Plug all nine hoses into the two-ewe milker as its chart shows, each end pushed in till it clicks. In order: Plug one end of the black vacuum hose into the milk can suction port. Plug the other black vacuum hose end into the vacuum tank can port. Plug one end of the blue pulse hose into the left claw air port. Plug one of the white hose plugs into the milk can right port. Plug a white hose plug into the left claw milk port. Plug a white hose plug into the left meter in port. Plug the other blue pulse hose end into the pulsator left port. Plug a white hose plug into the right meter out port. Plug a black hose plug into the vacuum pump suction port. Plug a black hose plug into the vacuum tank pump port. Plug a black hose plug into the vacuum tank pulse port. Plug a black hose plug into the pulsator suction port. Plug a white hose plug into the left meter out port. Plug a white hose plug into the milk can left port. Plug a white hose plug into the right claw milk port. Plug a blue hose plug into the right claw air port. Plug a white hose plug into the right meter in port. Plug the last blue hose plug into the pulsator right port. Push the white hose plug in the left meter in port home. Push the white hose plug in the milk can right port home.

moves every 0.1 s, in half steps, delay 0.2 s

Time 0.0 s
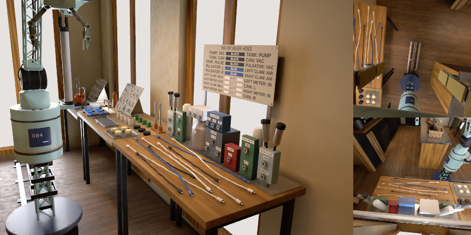C514 R385513560500600500414500450176e318412656

hold
B502500503
B506500510
B511500521
B517500531
B523499541
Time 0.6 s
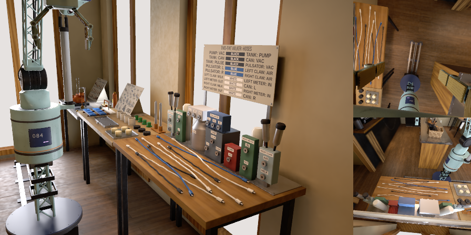C514 R391513561500600500415500447176e321412655

B528498549
B532497557
B536495564
B540493570
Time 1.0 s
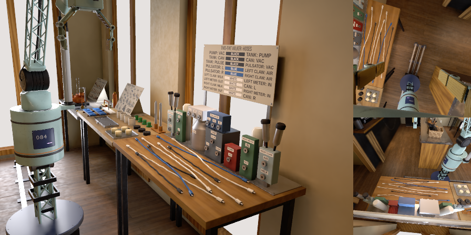C514 R418513569500600500424500435176e335412651

B543490574
B544487577
B545484579
B544482579
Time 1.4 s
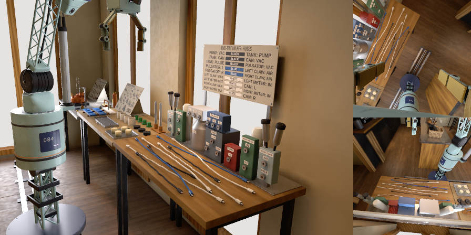C514 R454513585499600499440499420176e355412648

B542480578
B538477575
B534477571
B531477566
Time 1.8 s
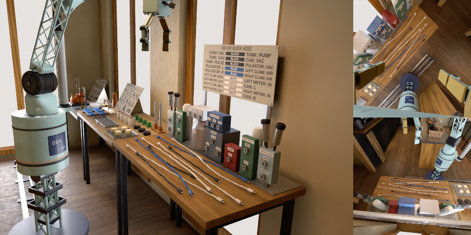C514 R484513608499600499461499408176e373412645

B526478560
B522480553
B517483544
B513486535
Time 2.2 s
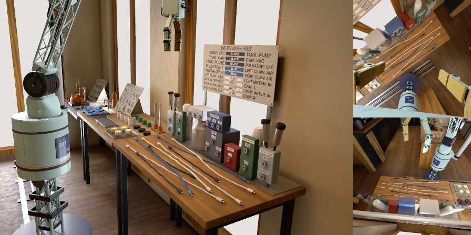C514 R500513629499600499479499402176e384412645

B509490524
B505494514
hold
hold
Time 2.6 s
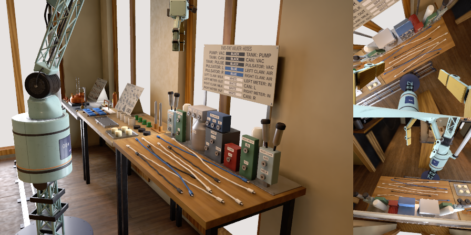C514 R505513639500600499487499401176e388412646

hold
hold
hold
R500496500
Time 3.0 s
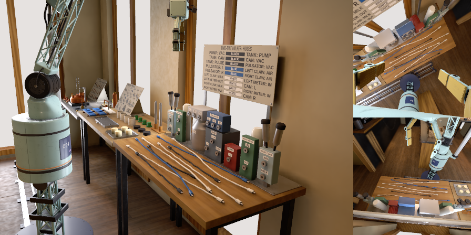C514 R504513639500600500487500401176e388412646

R500486500e500486500
R500472500e500470500
R500458500e500460500
R500450500e500460500
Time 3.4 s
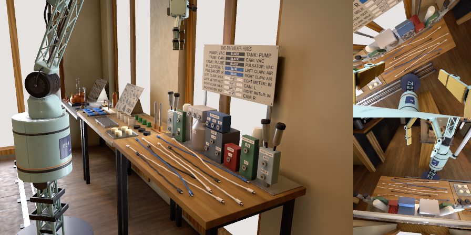C514 R504510639500600500487500401176e388409645

R500452500e500460500
R500458500e500460500
R500462500e500460500
R500462500e500460500
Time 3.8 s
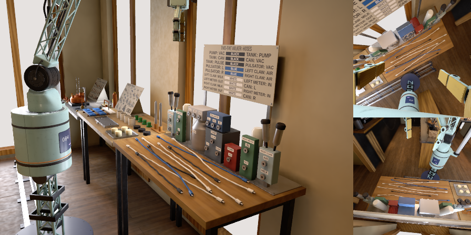C514 R504499639500600500487500401176e387400645

R498460500e500460500
R500460500e500460500
R500462500e500460500
R500462500e500460500
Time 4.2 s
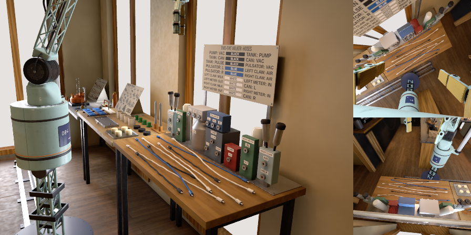C514 R504490639500600500487500401176e387391645

R500460500e500460500
R500460500e500460500
R500462500e500460500
R500468500e502460500
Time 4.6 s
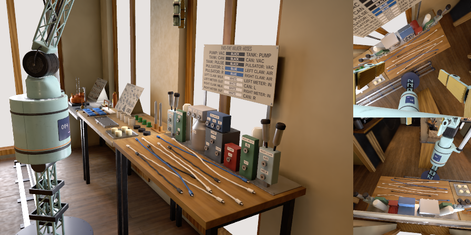C514 R504481639500600500487500401176e387382645

R500478500e502466500
hold
hold
hold
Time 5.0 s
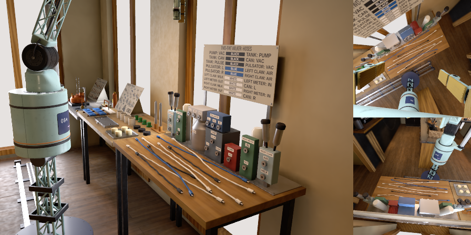C514 R504477639500600500487500401176e388375645

hold
hold
R500524500500496500460
R498552500500492500460
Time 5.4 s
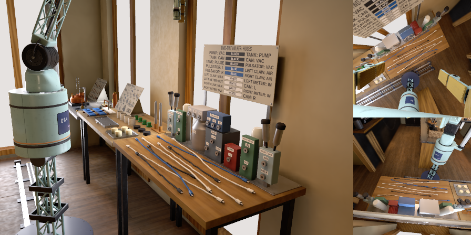C514 R504477639500600500487500401176e388375645

R498578498500488500460
R498590498500486498460
R496598499500484498460
R496600499500484500460
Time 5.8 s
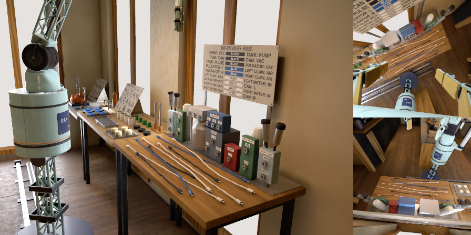C514 R504492639500600500495500400146e390377645

R498600498500484498460
R498600498500484498460
R494600499500484498460
R498600498500484498460
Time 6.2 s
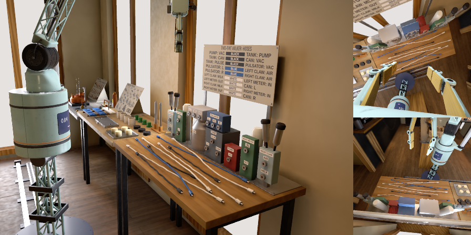C514 R503515639499600500508500400095e397380645

R495600497500484498460
R496600499500484498463
R496600499500484498500
R496600499500484498500
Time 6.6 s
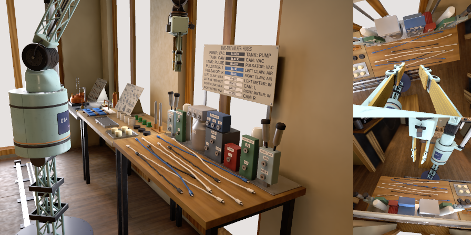C514 R502538638499600500521500402038e407385644

R496600499500484498500
R498600498500484498500
R496600499500484498500
R496600499500484498500
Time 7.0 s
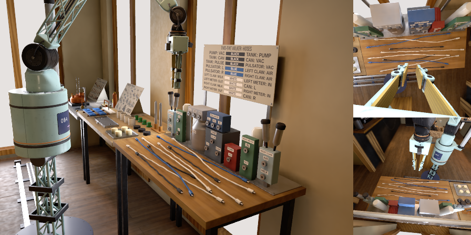C514 R502560638499600500533500406030e419393643

R496596499499484496500
R498592498499486496500
R496580499500488498500
R498564498500490498500
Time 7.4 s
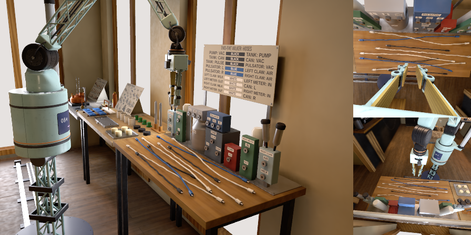C514 R501582638499600500544500410030e431403642

R498546498500492498500
R498530500500494498500
R498514500
hold
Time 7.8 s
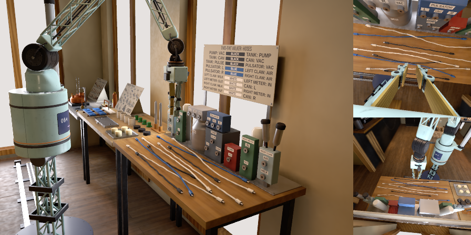C514 R500593638500600500550500413030e438409642

hold
R500500500
R502502500500500498500
R508506501501500492500
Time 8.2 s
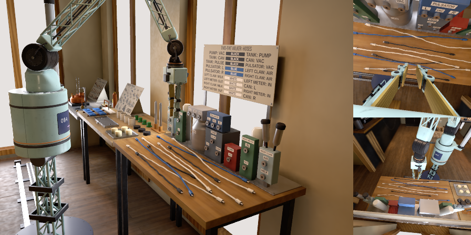C514 R500594638500600499550499413030e438409642

R517512503499500482500
R523522505498498474500
R527526506497498466500
R531526507498496462500
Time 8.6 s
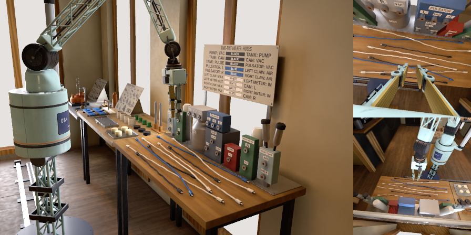C514 R504597638511599499550493414030e437409642

R532526509498494462500
R531526507498494462500
R531526505496494462500
R529526508494492462500
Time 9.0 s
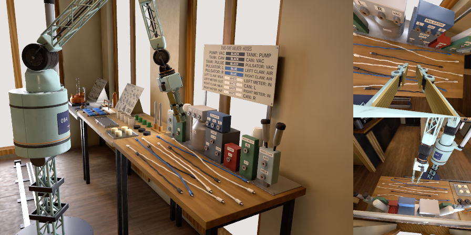C514 R511603639537593498549478416030e441413643

R529524508495492464500
R525520506495492468500
R519516505496494474500
R513512504497496480500
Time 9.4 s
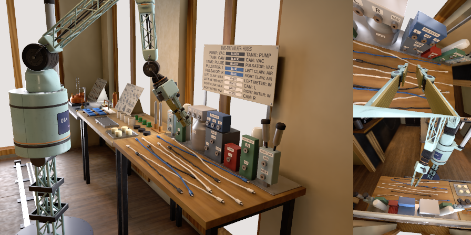C514 R517608641559581497547463420030e450423644

R509510503496496486500
hold
hold
R500500500
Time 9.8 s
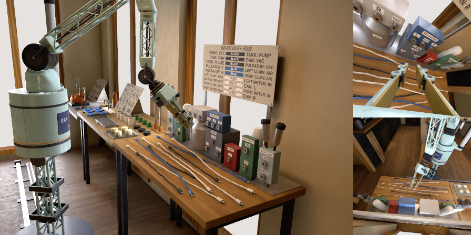C514 R519610641566575497545457422030e454429644

hold
R500502502500498500500
R497504505502490500500
R495506509506482501500
R492510513510474502500
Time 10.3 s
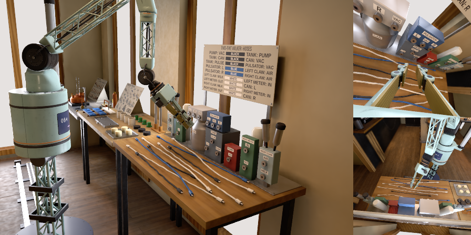C514 R519610642567574498546457423030e455429643

R489514520510466502500
R487516522513462504500
R485518523513460506500
R483518523513460506500
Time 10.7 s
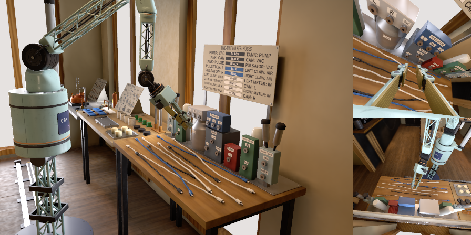C514 R517613645564575515561461431030e455431632

R482520525513460506500
R482522527513460508500
R482522527513460508500
R480524527513462508500
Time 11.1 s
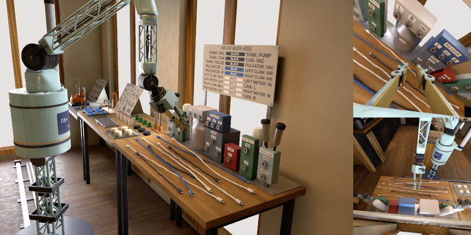C514 R514617651554576537580469449030e456436621

R478526530512462510500
R479526532510462511500
R479528532508462511500
R477528534507462509500
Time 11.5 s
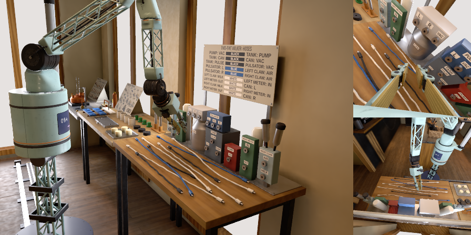C514 R509622658536575555593477471030e460443616

R475530536508462511500
R476530538506464511500
R476532538506464511500
R474532538504464512500
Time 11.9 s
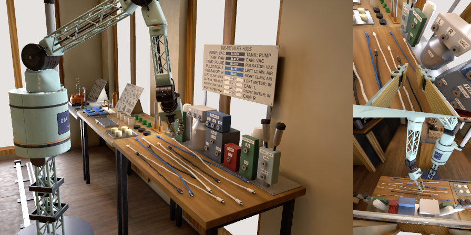C514 R504628665513574566599485497030e465452617

R474534540504464512500
R472532543502466510500
R472534541502468510500
R475530536501472508500
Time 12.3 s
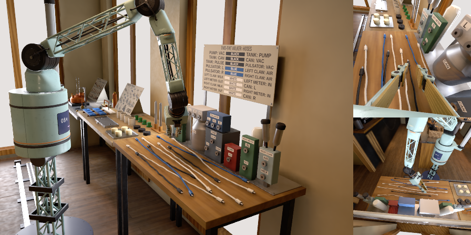C514 R498635674489573568597493524030e472463624

R480526529499478508500
R485518523499484506500
R492512515500488502500
R495506507500494500500
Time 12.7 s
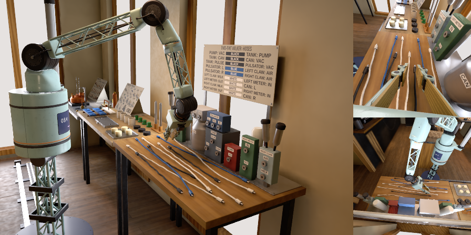C514 R493642682471571564591500542030e476472633

hold
hold
hold
R507514509500500500497
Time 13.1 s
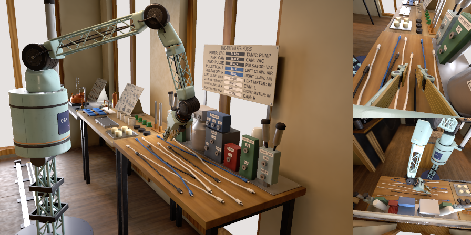C514 R492643683468571563589500546030e477473634

R513530520500498500500
R516544528500496500500
R516546528
R510544523
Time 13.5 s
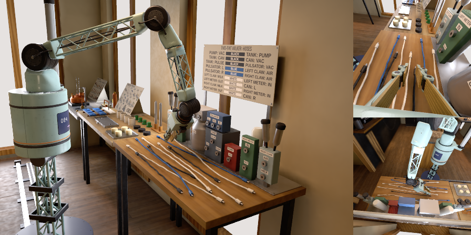C514 R494647686467571562588500547027e479479637

R505538517500500498500
R498530510
R499520506
R498510502
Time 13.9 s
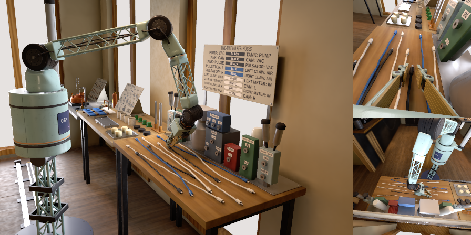C514 R496656690465571562587501549027e481487641

hold
hold
R500500500500500500500
hold
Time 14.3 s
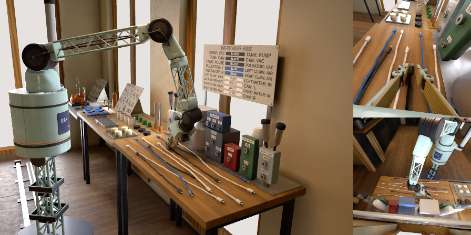C514 R496658691466571562588500548027e481488641

R500502500500500500474
hold
hold
hold
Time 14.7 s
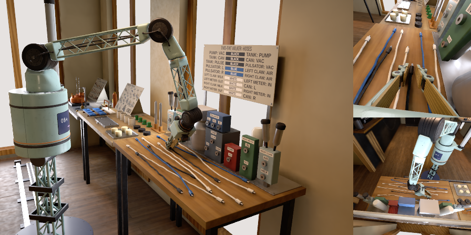C514 R496658691466571562588500548026e481488641

hold
hold
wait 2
R505474493500502500500
R510448484500506500500
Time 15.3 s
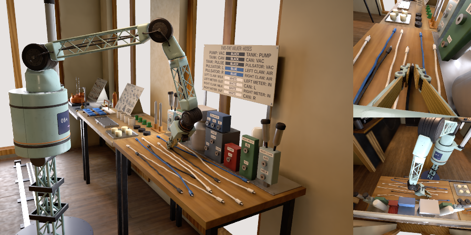C514 R496658691466571562588500548014e481488641

R515436477500518500500
R519442477500530500500
R519446477502534502500
R519448477502536502500
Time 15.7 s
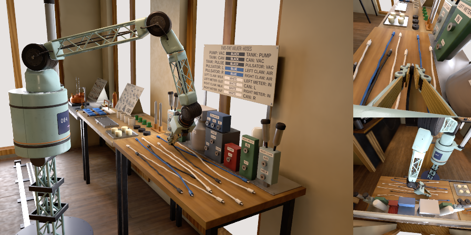C514 R498648688473572564592500539014e478476635

R521452479500536500500
R521452479500536500500
R521450477500536500500
R521450477502536500500
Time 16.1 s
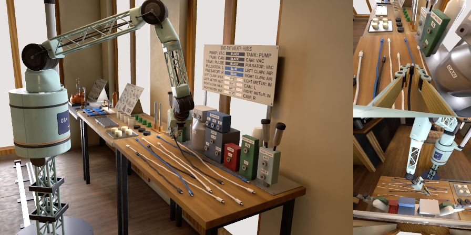C514 R503637683492571570599500512014e472463628

R521452479502536500500
R521454479500538500500
R519454479500538500500
R517454479500536500500
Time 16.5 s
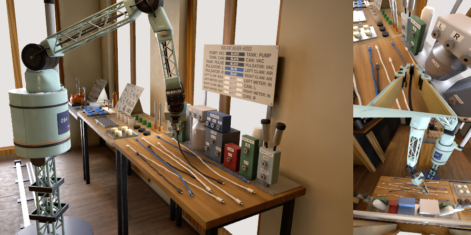C514 R508626678512571569599500483014e466451624

R519456479500536500500
R517458481500536500500
R518460483500538500500
R516464483500538500500
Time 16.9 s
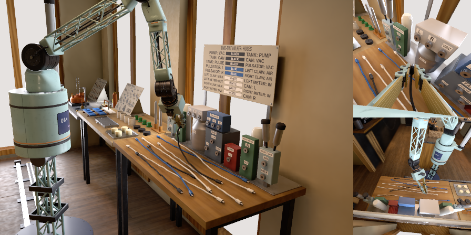C514 R512616673531571563590500456014e459439624

R516466485500538500500
R514468486500536498500
R512470488498536498500
R512474488498536500500
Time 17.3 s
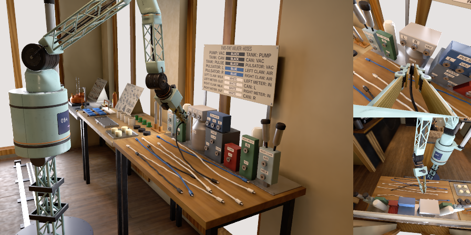C514 R515608669548570553574501432014e455431628

R517482493498532500500
R522490501498526500500
R526500510498516500500
R524506514
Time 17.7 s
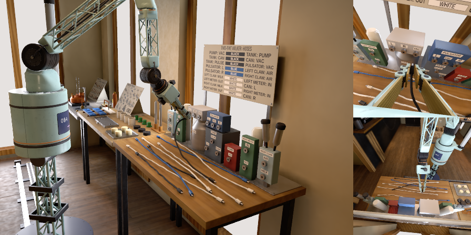C514 R518603667559570539555501416014e452426636

R516506510
hold
hold
hold
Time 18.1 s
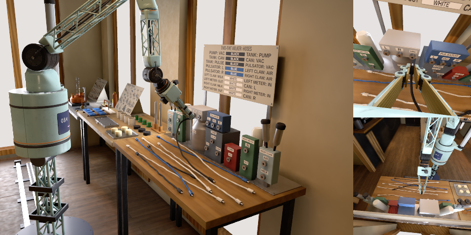C514 R522604669561571536551500414014e453427640

hold
hold
hold
hold
